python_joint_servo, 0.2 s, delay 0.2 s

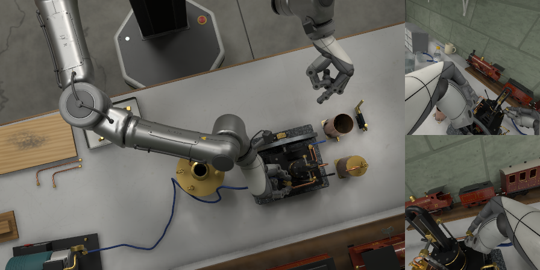R joints 87 21 -70 67 -136 46 -64, 773 198 253, 23 73 -64, 95 -31 0, 3, tips 16 36 134, 18 63 136, 7 48 68, -11 47 60. L joints 33 64 -15 145 31 -97 130, 591 309 375, 66 -45 -60, -57 -82 0, 0, tips 23 -48 86, 19 -52 134, 7 -47 80, -11 -43 72. Torso joints 816. Camera 715 -21 1322, -11 3 -99, 25 97 0
right.servo_j([1.515, 0.363, -1.225, 1.171, -2.372, 0.808, -1.120])
right.gripper.move(0.003)
right.move_thumb(0.016, 0.036, 0.134)
right.move_index(0.018, 0.063, 0.136)
right.move_middle(0.007, 0.048, 0.068)
right.move_ring(-0.011, 0.047, 0.060)
left.servo_j([0.574, 1.122, -0.270, 2.523, 0.544, -1.697, 2.269])
left.gripper.move(0.000)
left.move_thumb(0.023, -0.048, 0.086)
left.move_index(0.019, -0.052, 0.134)
left.move_middle(0.007, -0.047, 0.080)
left.move_ring(-0.011, -0.043, 0.072)
torso.move(0.816)

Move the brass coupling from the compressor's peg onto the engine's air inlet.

right.servo_j([1.515, 0.365, -1.225, 1.174, -2.371, 0.811, -1.119])
right.gripper.move(0.017)
right.move_thumb(0.015, 0.027, 0.134)
right.move_index(0.017, 0.074, 0.135)
right.move_middle(0.007, 0.047, 0.074)
right.move_ring(-0.011, 0.044, 0.067)
left.servo_j([0.573, 1.120, -0.273, 2.517, 0.540, -1.691, 2.266])
left.move_index(0.018, -0.052, 0.134)
